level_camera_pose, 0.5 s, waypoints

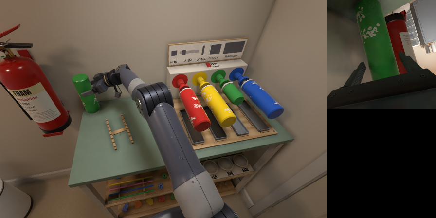R -383 488 654, -91 42 5, -5 1 -100, 88. Base. Head -12 44. Camera 637, 0 70 72, 100 0 0
R404622413409542505495501400088 B500500500 E500500

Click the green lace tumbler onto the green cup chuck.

R397625414409541505495501400088
